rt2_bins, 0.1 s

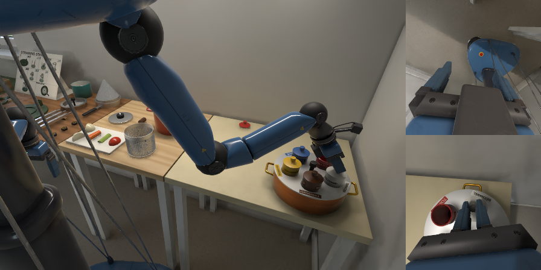R 223 -787 145, -3 -57 -82, -100 6 -1, 16. L 231 248 63, 0 0 -100, 0 -100 0, 94. Base. Camera -376 -369 627, 85 4 -53, 5 -100 1

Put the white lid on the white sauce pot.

0 128 128 127 128 128 128 159 128 128 128 128 128 128 0 128 128 128
